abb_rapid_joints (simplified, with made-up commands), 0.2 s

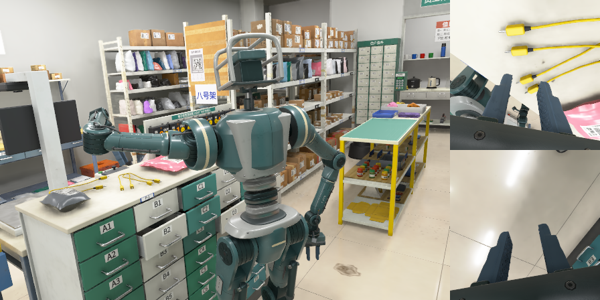R joints 2 56 -85 80 -164 25 -81, 93 -379 584, -1 -1 -100, 44 90 -1, 34. L joints 122 73 -113 90 119 -103 -101, 397 397 1160, -19 -30 -94, 86 -50 -1, 32. Torso joints 486. Base. Camera -988 679 1515, 85 -47 -24, -50 -86 -6
T_ROB_R: MoveAbsJ [2.3,56.5,-85.3,79.7,-163.8,24.7,-81.1], v10, fine, tool0;
T_ROB_R: g_MoveTo 33.6;
T_ROB_L: MoveAbsJ [122.0,73.3,-112.9,90.1,119.2,-103.1,-100.6], v10, fine, tool0;
T_ROB_L: g_MoveTo 31.8;
Set_torso [485.9];
Set_base [0.0,0.0,0.0];

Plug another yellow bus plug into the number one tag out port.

T_ROB_R: MoveAbsJ [2.3,56.4,-85.3,79.5,-163.8,24.6,-81.1], v10, fine, tool0;
T_ROB_L: MoveAbsJ [121.3,70.4,-114.3,90.2,117.5,-105.0,-116.0], v60, fine, tool0;
Set_base [0.1,-0.2,0.0];
